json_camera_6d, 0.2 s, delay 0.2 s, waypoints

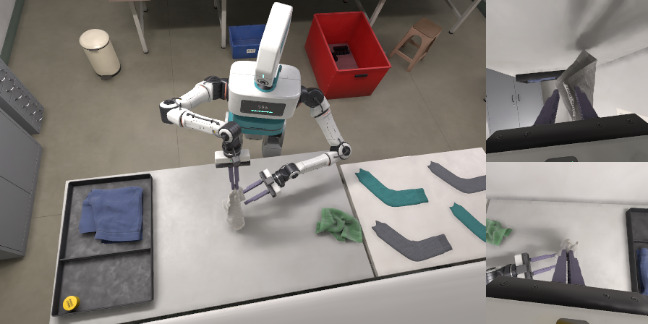R -33 97 1171, 5 78 62, -100 8 -3, 4. L 6 169 1368, -87 49 -3, 46 80 -38, 40. Base. Camera 1429, 7 -45 -89
{"right": {"position": [-0.033, 0.097, 1.171], "rotation": [0.075, 0.619, -0.782, -0.996, 0.082, -0.030], "gripper": 0.004}, "left": {"position": [0.006, 0.169, 1.368], "rotation": [0.165, 0.339, 0.926, 0.465, 0.802, -0.376], "gripper": 0.040}, "base": [0.000, 0.000, 0.000]}

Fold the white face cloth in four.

{"right": {"position": [-0.032, 0.096, 1.171], "rotation": [0.068, 0.625, -0.778, -0.997, 0.077, -0.025], "gripper": 0.000}, "left": {"position": [-0.010, 0.182, 1.368], "rotation": [0.165, 0.339, 0.926, 0.466, 0.801, -0.376], "gripper": 0.040}, "base": [0.000, 0.000, 0.000]}
